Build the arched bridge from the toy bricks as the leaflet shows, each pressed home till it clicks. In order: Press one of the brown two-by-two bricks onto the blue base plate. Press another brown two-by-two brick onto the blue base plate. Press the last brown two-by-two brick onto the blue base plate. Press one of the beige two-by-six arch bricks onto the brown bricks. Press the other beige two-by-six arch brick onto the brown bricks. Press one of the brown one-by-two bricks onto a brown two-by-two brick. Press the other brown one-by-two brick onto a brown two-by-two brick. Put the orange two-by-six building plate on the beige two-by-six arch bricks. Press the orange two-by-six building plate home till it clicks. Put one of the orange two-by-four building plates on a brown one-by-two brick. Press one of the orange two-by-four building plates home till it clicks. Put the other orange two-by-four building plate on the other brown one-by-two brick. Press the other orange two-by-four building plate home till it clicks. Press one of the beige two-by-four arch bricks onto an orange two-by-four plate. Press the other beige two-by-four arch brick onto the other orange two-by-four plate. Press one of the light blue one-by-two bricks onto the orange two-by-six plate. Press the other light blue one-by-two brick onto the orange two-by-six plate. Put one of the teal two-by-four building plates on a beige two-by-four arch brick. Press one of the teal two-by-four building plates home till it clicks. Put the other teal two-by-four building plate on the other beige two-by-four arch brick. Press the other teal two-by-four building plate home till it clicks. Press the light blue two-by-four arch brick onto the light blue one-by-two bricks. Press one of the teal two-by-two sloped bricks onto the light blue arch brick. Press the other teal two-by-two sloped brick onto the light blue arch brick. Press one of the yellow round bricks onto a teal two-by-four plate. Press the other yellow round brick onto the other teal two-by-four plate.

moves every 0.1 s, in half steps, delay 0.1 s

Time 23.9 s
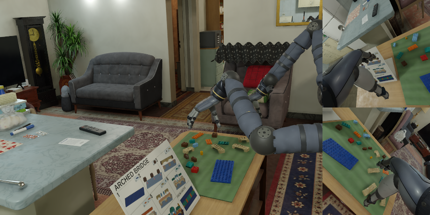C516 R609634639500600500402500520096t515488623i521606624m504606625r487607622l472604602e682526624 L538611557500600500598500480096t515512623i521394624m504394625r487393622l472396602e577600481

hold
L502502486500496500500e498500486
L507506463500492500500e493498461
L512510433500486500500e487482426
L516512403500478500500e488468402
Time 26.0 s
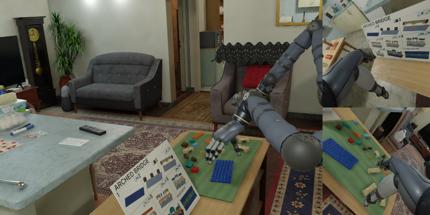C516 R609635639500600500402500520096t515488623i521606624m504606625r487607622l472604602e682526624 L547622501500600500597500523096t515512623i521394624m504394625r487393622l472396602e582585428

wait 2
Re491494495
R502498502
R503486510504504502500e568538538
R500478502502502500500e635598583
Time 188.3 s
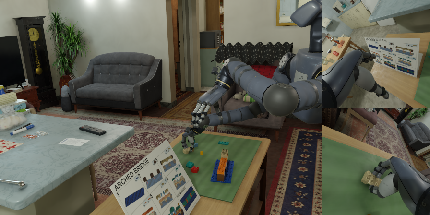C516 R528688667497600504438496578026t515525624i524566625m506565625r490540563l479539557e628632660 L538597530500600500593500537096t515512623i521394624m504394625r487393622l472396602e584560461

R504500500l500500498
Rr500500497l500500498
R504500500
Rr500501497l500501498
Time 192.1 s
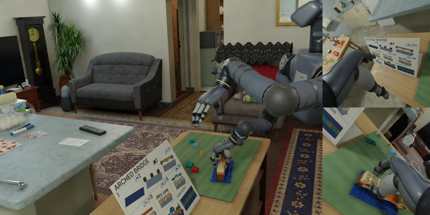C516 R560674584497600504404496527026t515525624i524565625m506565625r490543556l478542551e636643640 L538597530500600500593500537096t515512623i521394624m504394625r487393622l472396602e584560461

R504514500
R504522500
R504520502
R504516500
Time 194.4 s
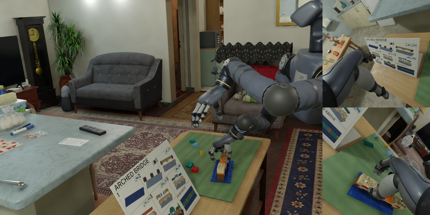C516 R560667584497600504404496527043t515518625i524576625m507576626r490541565l478539560e634642640 L538597530500600500593500537096t515512623i521394624m504394625r487393622l472396602e584560461

Rt500478500i495523500m499470468
Rt500476499i494522498m500475458r500500501
Rt500481497i494515496m501487465
Rm501497485
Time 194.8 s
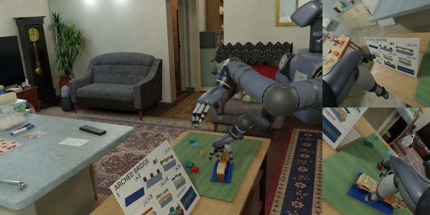C516 R560667584497600504404496527064t515494625i518601625m505545587r490540566l479539560e634642640 L538597530500600500593500537096t515512623i521394624m504394625r487393622l472396602e584560461

Rm501499493
Rm500500496
hold
hold
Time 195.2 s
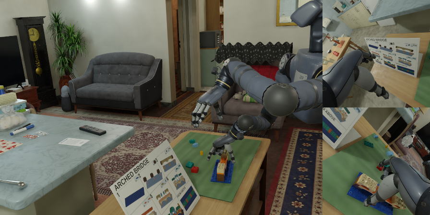C516 R560668584497600504404496527072t515488623i515605623m506543575r490540566l479539560e634642640 L538597530500600500593500537096t515512623i521394624m504394625r487393622l472396602e584560461

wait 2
R497500522500494500500t500504501i500496501
R493498545500488500500t500516502i500483502
R489496571500482500500t500518502i500482502
R485498593498476502500t500514501i500485501
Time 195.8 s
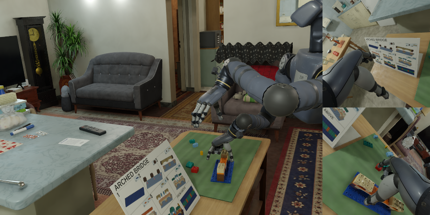C516 R559667589497600504403496523064t515493624i515599625m506544574r490540566l479539560e635641645 L538597529500600500593500537096t515512623i521394624m504394625r487393622l472396602e584560461

R481500609498472502500t500511500i500490500
R480502616500470500500t500505500i500496500e511436610
R480504618500470500500t500505500i500496500e512426604
R478508620498470502500i500497500e513424590
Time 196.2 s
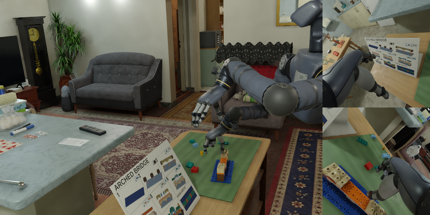C516 R555667611496600503400496503039t515509625i515583626m506544574r490540566l479539560e640631667 L538597530500600500593500537096t515512623i521394624m504394625r487393622l472396602e585560461

R480516618498470502500t501512499i501487499m500500498r500500498l500500498e509426576
R480520618498470500500t501500500i500498500m501500500r500500499l501500500
R480522618498470500500t500499500i500503500r500500501
R480524616498470502500t500496500m500500501r500500501l500500501
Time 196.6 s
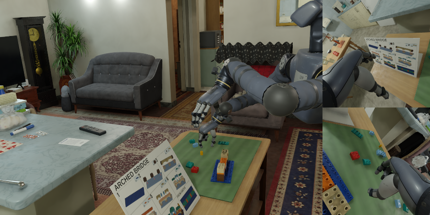C516 R550670637496600501402497479027t515517624i516574625m506544573r490540565l479539559e645613686 L538597530500600500593500537096t515512623i521394624m504394625r487393622l472396602e585560461

R480526612498472502500
R481524607498474502500
R482524603498474500500
R482524599500474500500
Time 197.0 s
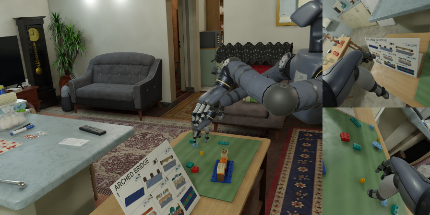C516 R544675662496600499409496459034t515513624i515581625m506544574r490540566l478539560e644601693 L538597530500600500593500537096t515512623i521394624m504394625r487393622l472396602e585560461

R486522583498476502500
R492522564498480502500
R497520544500486500500
R499514526500492500500
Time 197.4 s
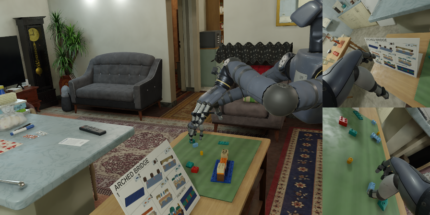C516 R541680681496600497417495444034t515513624i515581625m506544574r490540566l478539560e638606690 L538597530500600500593500537096t515512623i521394624m504394625r487393622l472396602e584560461

R501508512
R504504502502498502500
hold
hold
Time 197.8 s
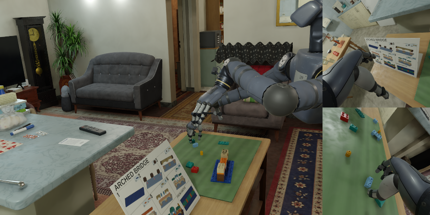C516 R540682684496600497419495441034t515513624i515581625m506544574r490540566l478539560e635607688 L538597530500600500593500537096t515512623i521394624m504394625r487393622l472396602e584560461

R504510500t500503500i500498500
R504520498t500506500i500495500
R502524496
R504524500t500505500i500495500
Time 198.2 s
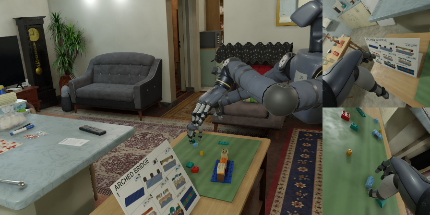C516 R540684684496600497420495441031t515515624i515579625m506544574r490540566l478539560e635609687 L538597530500600500593500537096t515512623i521394624m504394625r487393622l472396602e584560461

R504520498t500504500i500495500
R504514500i500495500
Rt500504500i500495500
Rt500504500i500495500
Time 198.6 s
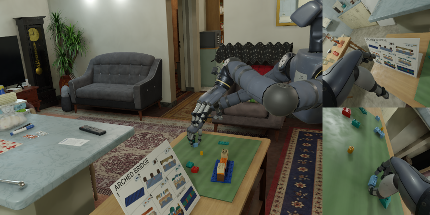C516 R540688684496600497420495441022t515521624i515573625m506544574r490540566l478539560e633611685 L538597530500600500593500537096t515512623i521394624m504394625r487393622l472396602e584560461

Rt500504500i500495500
Rt500504500i500495500
Rt499500500i500499500
Rt500508498i501492498m500500499r500500499l501500499
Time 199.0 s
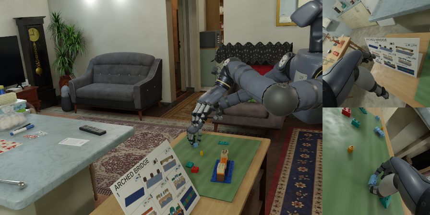C516 R540688684496600497420495441017t516524625i515568626m506544574r490540566l478539560e633611685 L538597530500600500593500537096t515512623i521394624m504394625r487393622l472396602e584560461

Rt501516496i502484495m500500497r500500497l501500497
Rt502522494i503479493
R506498497500502500500m500500497r500500497l501500497
R513486479500508500500t502521494m500500497r500500497l501500497
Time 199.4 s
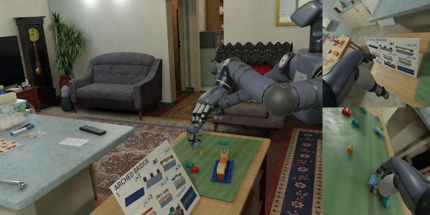C516 R540688684496600497420495441015t515525624i516567625m506544572r490540564l479539558e633611685 L538597530500600500593500537096t515512623i521394624m504394625r487393622l472396602e584560461

R519472460500516500500i502479493m500500497
R527464441500522500500m500500497r500500497l500500498
R533462427500528500500m500500497r500500497l500500498
R536464420500528500500
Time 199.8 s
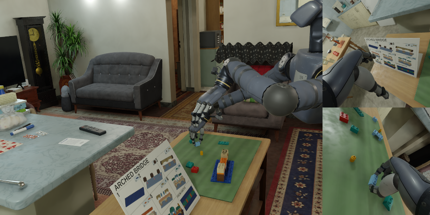C516 R543683676496600498414495450014t515526624i515566625m506544568r490540561l479539555e641606690 L538597530500600500593500537096t515512623i521394624m504394625r487393622l472396602e584560461

R534464417498528500500m500500497r500501498l500501498e518506500
R534466417496530500500e524542483
R537466410498534498500e526570465
R542462398500538498500m500501498r499501499l500501499e518584450
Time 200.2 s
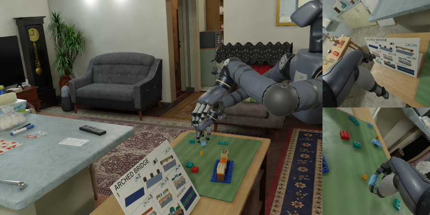C516 R550675658495600498405495469014t515526624i515566625m506544565r491541558l479540552e649603693 L538597530500600500593500537096t515512623i521394624m504394625r487393622l472396602e584560461

R546462389500542500500
R548468385500544500500
R546482387500544500500r500501499l500501499
R543498392500540500500
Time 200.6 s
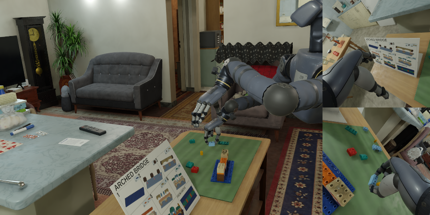C516 R559667634495600499400495498015t515526624i515566625m506545563r490541557l478541552e655620682 L538597530500600500593500537096t515512623i521394624m504394625r487393622l472396602e584560461

R536512406500534500500
R529526423500526498500
R523532444502518498500
R516534466502510500500
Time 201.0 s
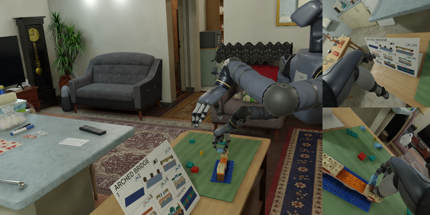C516 R566668614495600499403495525015t515526624i515566625m506545563r490542556l478542551e656637662 L538597530500600500593500537096t515512623i521394624m504394625r487393622l472396602e584560461

R510526483500506500500
R505514495
hold
hold
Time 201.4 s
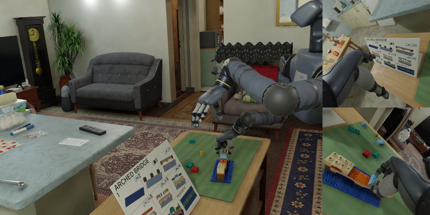C516 R568673609495600500405495530015t515526624i515566625m506545563r490542556l478542551e657640655 L538597530500600500593500537096t515512623i521394624m504394625r487393622l472396602e584560461

hold
R502504500502498500500
R504506500502496498500
R504508502
R502510502
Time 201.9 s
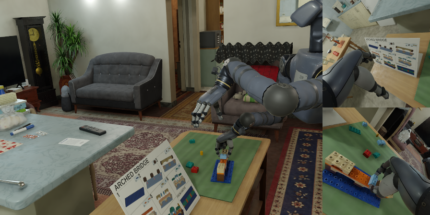C516 R568673609495600501404495529015t515526624i515566625m506545563r490542556l478542551e656640656 L538597530500600500593500537096t515512623i521394624m504394625r487393622l472396602e584560461

R502510502
R504510500e480500498
R504514500
R502518500
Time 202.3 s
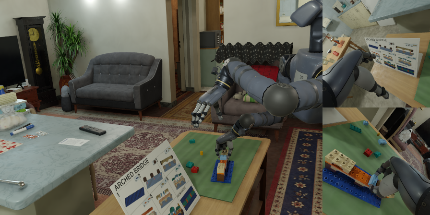C516 R568675609496600501404496529015t515526624i515566625m506545563r490542556l478542551e656640656 L538597530500600500593500537096t515512623i521394624m504394625r487393622l472396602e584560461

hold
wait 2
R504508500t501516496i502485496r500501500
R504504500t500506499i501495499
Rt500499500i500501500r500499500
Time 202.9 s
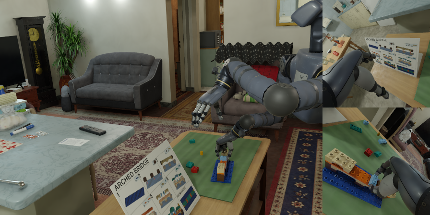C516 R568676609495600501404495529015t515526624i515566625m506545563r490542556l478542551e657640656 L538597530500600500593500537096t515512623i521394624m504394625r487393622l472396602e584560461

R502504502t500498500i500502500r500499500
R502502502t500497500i500503500
R502496500t500496500i500504500
R502482500t500490500i500509500m500499505r500500503l500498504
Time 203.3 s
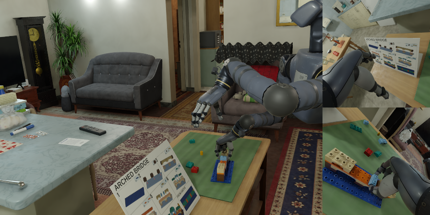C516 R568676609496600501404496529019t515523624i515569625m506545563r490542556l478542551e657640656 L538597530500600500593500537096t515512623i521394624m504394625r487393622l472396602e584560461

R500468504500502500500t500492500i500508500m500498507r500499503l500499503
R484460518500508500500i500506500m500499509r500499507l501498506
R463458536500518498500m500500506l500500503
R437460559498530498500m500501504l500500503
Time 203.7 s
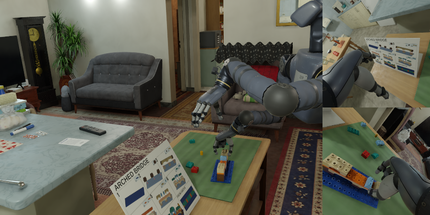C516 R566670611496600501405495531031t515515624i515578625m506543570r490541560l478540554e654640656 L538597530500600500593500537096t515512623i521394624m504394625r487393622l472396602e584560461

R414464578498538498500r500500502l500500502e409492483
R405468587498542496500r500500502e399486482
R409468588498542496500m500500501r500500502e398482478
R425470572498536498500l500500501e410478479
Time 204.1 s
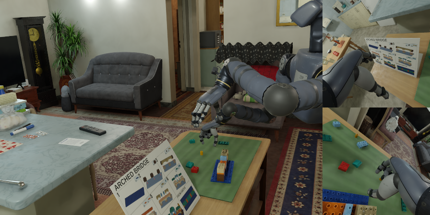C516 R549661627499600501417498555032t515514624i515579625m506544573r490540564l478540558e639639653 L538597530500600500593500537096t515512623i521394624m504394625r487393622l472396602e584560461

R443474556500528500500
R463478536500518500500
R481482522500510500500l501499501
R493490509
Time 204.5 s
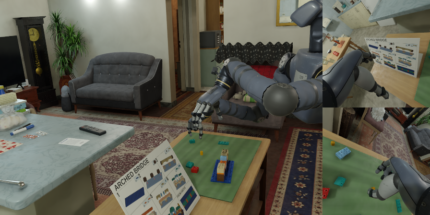C516 R535656639501600500431501572032t515514624i515579625m506544574r490541566l478540559e626635651 L538597530500600500593500537096t515512623i521394624m504394625r487393622l472396602e584560461

hold
hold
B500500501
B500500509
B500500523
